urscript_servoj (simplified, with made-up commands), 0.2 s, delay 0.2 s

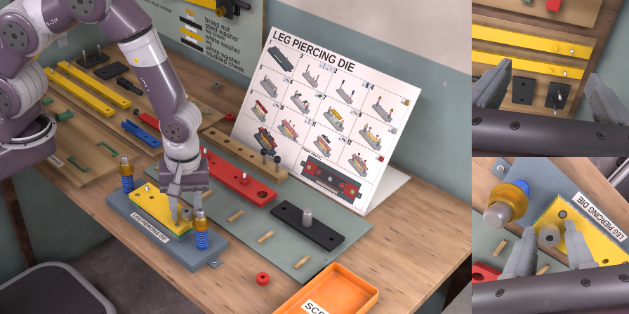R joints 64 27 20 109 0 24 -113, 218 -506 70, 0 1 -100, -76 65 1, 36. L joints 5 1 32 110 0 36 -5, 371 216 157, 1 0 -100, 0 100 0, 94. Torso joints 690. Base. Camera -374 -1244 934, 56 56 -61, 71 -71 0
right: servoj([1.1102, 0.4792, 0.3511, 1.8955, 0.0018, 0.4246, -1.9728])
right: rq_move(157)
left: servoj([0.0911, 0.0246, 0.5582, 1.9202, -0.0014, 0.6303, -0.0887])
left: rq_move(0)
set_torso([0.690])
set_base([0.000, 0.000, 0.0000])

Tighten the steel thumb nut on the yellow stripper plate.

right: servoj([1.1129, 0.4728, 0.3562, 1.9007, 0.0116, 0.4129, -1.7752])
right: rq_move(254)
